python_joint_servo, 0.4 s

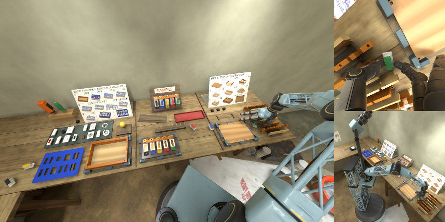R joints 17 57 18 77 -19 49 -93, 861 -84 48, 0 0 -100, -17 99 0, 22, tips 0 -24 176, 30 121 160, 0 21 178, -30 124 158. Torso joints 539. Base. Head 35 52. Camera 1 252 863, 50 35 -79, 58 -82 0
arm.servo_j([0.290, 0.997, 0.307, 1.339, -0.340, 0.860, -1.630])
arm.gripper.move(0.022)
arm.move_thumb(0.000, -0.024, 0.176)
arm.move_index(0.030, 0.121, 0.160)
arm.move_middle(0.000, 0.021, 0.178)
arm.move_ring(-0.030, 0.124, 0.158)
torso.move(0.539)
base.move(0.000, 0.000, 0.000)
head.move(0.616, 0.909)

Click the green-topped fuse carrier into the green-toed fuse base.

arm.servo_j([0.290, 1.000, 0.306, 1.342, -0.341, 0.853, -1.628])
arm.gripper.move(0.016)
arm.move_thumb(0.000, -0.019, 0.174)
arm.move_index(0.030, 0.123, 0.158)
arm.move_middle(0.000, 0.015, 0.176)
head.move(0.613, 0.909)
